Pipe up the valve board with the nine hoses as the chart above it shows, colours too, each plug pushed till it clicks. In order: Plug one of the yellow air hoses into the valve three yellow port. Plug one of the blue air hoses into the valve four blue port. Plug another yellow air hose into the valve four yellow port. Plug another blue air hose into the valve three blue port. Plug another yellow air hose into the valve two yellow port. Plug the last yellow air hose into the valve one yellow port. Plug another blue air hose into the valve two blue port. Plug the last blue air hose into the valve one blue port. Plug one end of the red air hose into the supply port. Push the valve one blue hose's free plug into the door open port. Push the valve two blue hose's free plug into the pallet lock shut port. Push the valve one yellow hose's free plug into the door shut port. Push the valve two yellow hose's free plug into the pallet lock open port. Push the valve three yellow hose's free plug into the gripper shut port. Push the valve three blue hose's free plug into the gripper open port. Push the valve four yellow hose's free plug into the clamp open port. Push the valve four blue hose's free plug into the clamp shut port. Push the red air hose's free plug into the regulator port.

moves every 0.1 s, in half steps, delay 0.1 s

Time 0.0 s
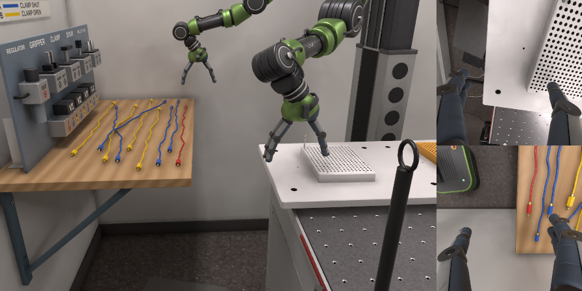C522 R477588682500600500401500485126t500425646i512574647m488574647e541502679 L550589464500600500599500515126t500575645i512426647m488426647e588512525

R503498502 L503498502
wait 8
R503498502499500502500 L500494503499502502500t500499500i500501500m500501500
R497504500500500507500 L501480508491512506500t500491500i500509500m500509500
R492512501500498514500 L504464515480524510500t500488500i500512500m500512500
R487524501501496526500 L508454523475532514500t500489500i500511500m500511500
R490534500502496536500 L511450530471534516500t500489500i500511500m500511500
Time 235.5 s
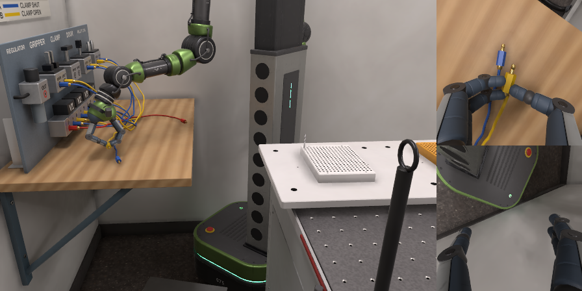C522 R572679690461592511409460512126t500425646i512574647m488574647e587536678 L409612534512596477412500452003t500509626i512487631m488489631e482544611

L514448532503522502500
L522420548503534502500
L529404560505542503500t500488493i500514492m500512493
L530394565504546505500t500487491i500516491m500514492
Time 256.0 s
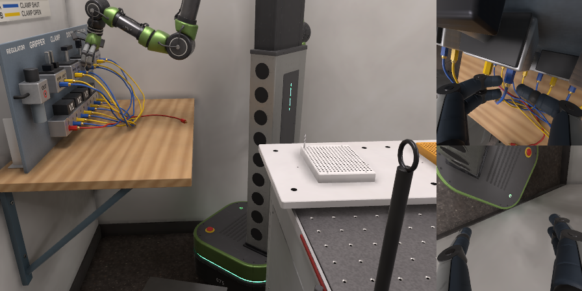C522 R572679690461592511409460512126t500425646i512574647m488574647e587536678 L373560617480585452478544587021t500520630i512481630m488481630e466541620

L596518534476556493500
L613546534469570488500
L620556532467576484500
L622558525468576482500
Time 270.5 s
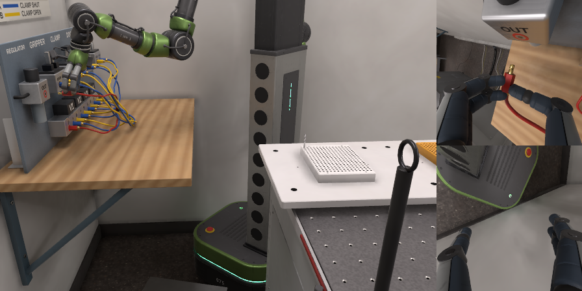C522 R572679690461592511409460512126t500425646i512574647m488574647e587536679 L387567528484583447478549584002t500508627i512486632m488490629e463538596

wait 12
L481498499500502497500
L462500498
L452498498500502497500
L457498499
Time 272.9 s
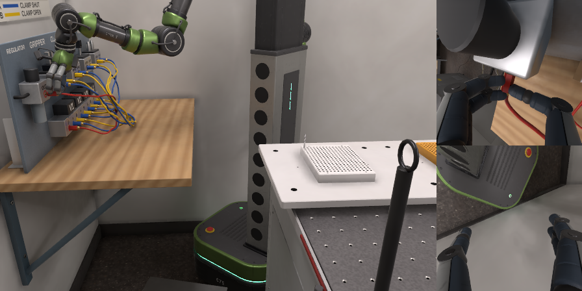C522 R572679690461592511409460512126t500425646i512574647m488574647e587536679 L375567528485584447480550584002t500508627i512486632m488490629e454534592

L478498499
L477498498
L474498499
L472498497
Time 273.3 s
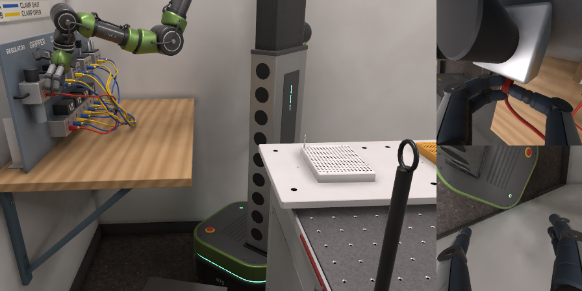C522 R572679690461591511409460512126t500425646i512574647m488574647e587536679 L374567528485584447480550584002t500507627i512486632m488490629e453533591

hold
hold
L487498498
L496498499
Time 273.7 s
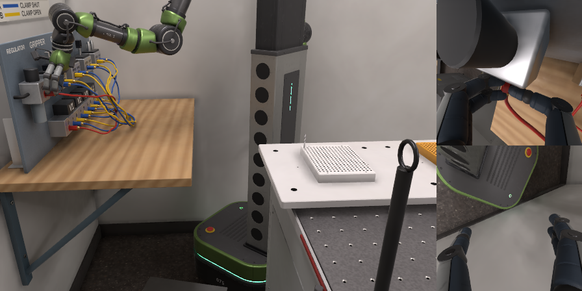C522 R573679690461591511409460512126t500425646i512574647m488574647e587536679 L374567528485584447480550584002t500507627i512486632m488490629e452533591

L502498501
L506498502
L508498503
hold
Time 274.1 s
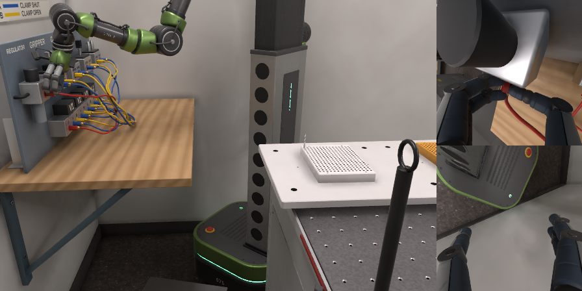C522 R572679690461592511409460512126t500425646i512574647m488574647e587536678 L374567528485583447480550584002t500507627i512486632m488490629e454534592

Lt500484488i500519488m500512493
Lt500487491i500517490m500509494
Lt500485489i500518489m500510493
Lt500484488i500520488m500512493
L504498501t500485489i500518489m500511493
L502498501t500492495i500513493m500506497
Lt500506501i500501497m500496500
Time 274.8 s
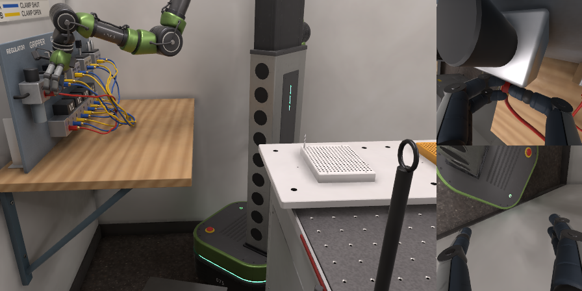C522 R572679690461592511409460512126t500425646i512574647m488574647e587536679 L374567528485583447480550584002t500508627i512486632m488490629e454534592

L502498501t500510502i500497498m500493501
Lt500511503m500493501
Lt500509503i500497499m500495501
Lt500503501m500498501
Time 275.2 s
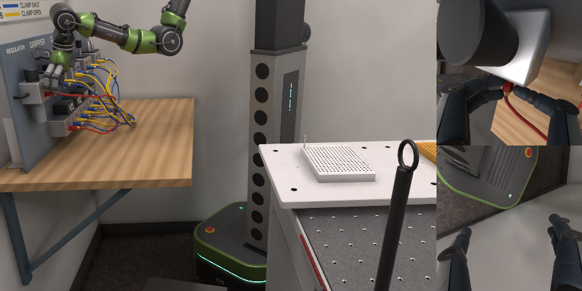C522 R572679690461592511409460512126t500425646i512574647m488574647e587536679 L374567528485584447480550584016t500517629i512484630m488484630e454533592

Lt500499500
L504488508m500501500
L510470520i500500501
L532456530499496504500t500509500i500491501m500492500
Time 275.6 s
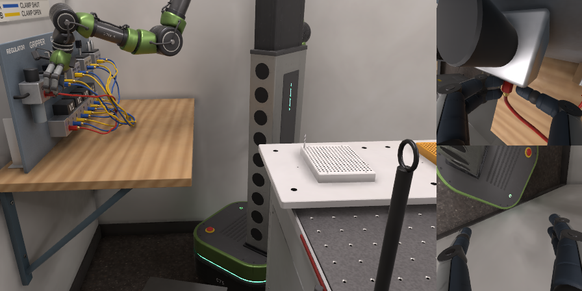C522 R572679690461592511409460512126t500425646i512574647m488574647e587536679 L374567528485584447480550584018t500518630i512483630m488483631e454534592

L563452535499488509500m500491500
L595454536497482515500t500507500i500493500m500493500
L617456536496476519500t500511502i500489502m500489502
L627458536495474521500t500514511i500487510m500486510
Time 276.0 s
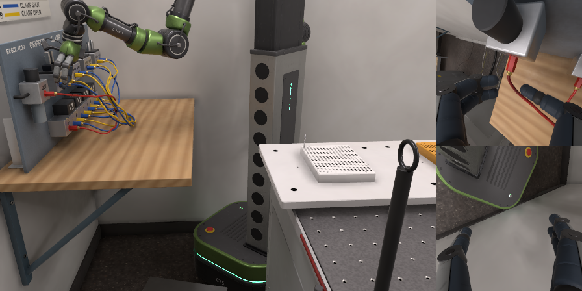C522 R572679690461592511409460512126t500425646i512574647m488574647e587536679 L385559533484582445472549582034t500526630i512475631m488475631e465539599

L629460536496472519500
L616464531496476517500t500509508i500492507m500492507
L590472525497480515500t500504503i500496504m500496504
L557482516i500497502
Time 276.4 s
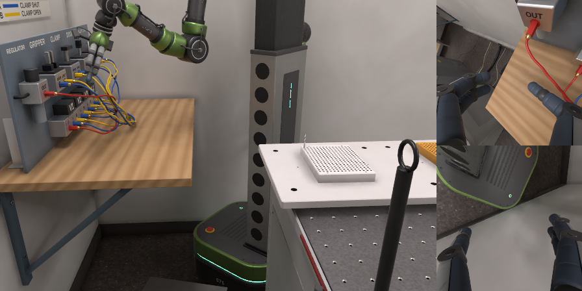C522 R572679690461592511409460512126t500425646i512574647m488574647e587536678 L406552539482579441454546576063t500541641i512461641m488461641e480543609

L530492509499492504500m500499501
hold
hold
hold
